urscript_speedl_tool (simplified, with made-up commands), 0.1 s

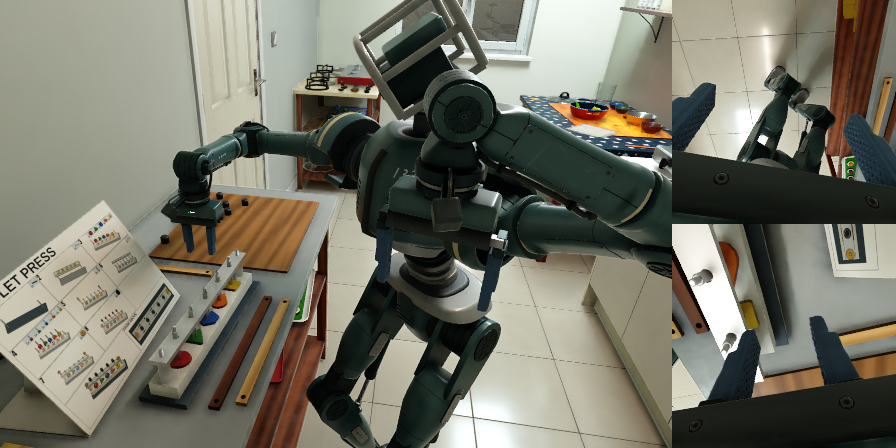R -309 583 970, 0 100 -1, -98 0 18, 44. L 121 316 455, 0 100 0, -90 0 43, 110. Base. Camera 740, 1 47 88, 100 -3 0

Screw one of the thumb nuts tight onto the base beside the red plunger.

right: speedl(in_tool([-0.209, 0.107, 0.033, 0.00, 0.00, -0.04]), a=5)
right: rq_move(153)
left: speedl(in_tool([0.000, 0.000, 0.000, 0.00, 0.00, 0.00]), a=5)
left: rq_move(0)
set_base([0.000, 0.000, 0.00])
